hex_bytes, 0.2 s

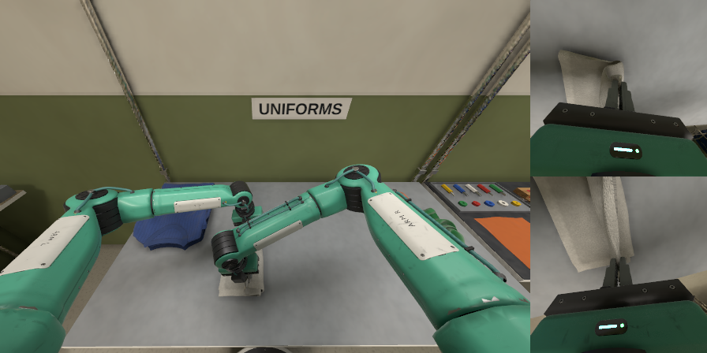R -58 635 241, 19 98 8, 98 -19 0, 5. L -47 636 404, 18 98 -7, 98 -18 1, 4. Base. Head 0 40. Camera 1535, 0 64 76, 100 0 0

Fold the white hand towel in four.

7F090C7DA86D7EC7CFF567D99177D68508057E0FFF800800800800800
